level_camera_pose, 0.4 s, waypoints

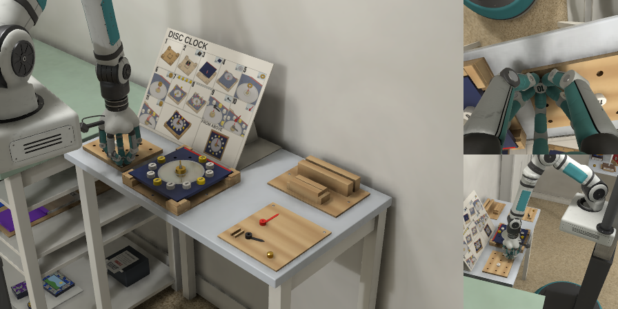R -306 896 1569, 0 100 0, 36 0 93, 16, tips 0 -17 146, 15 -5 146, 9 13 146, -9 13 146, -16 -5 146. Base. Camera 923, -1 49 87, 100 1 0
R424724642500600500536500593016t500500500i500500500m500500500r500500500l500500500 B500500500

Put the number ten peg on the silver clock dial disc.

R431713641500600500536500593001t500511494i483506490m490487491r509488492l516506490
